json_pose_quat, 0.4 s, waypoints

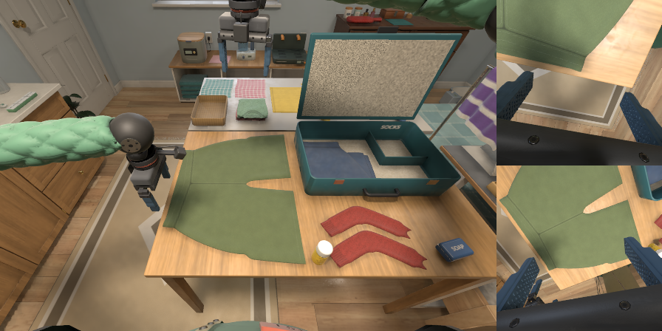R 699 11 1259, 0 0 -100, -22 -97 0, 103. L 482 254 1004, 0 0 -100, -100 0 0, 105. Base. Head 0 48. Camera 115 4 1509, 68 0 -74, 0 -100 0
{"right": {"position": [0.699, 0.011, 1.259], "rotation": [0.001, 0.994, -0.113, 0.002], "gripper": 0.103}, "left": {"position": [0.482, 0.254, 1.004], "rotation": [0.000, -0.706, 0.709, -0.001], "gripper": 0.105}, "base": [0.000, 0.000, 0.000], "head": [-0.001, 0.836]}

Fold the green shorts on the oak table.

{"right": {"position": [0.657, -0.023, 1.199], "rotation": [0.000, 0.972, -0.234, 0.001], "gripper": 0.099}, "left": {"position": [0.481, 0.252, 0.991], "gripper": 0.101}}
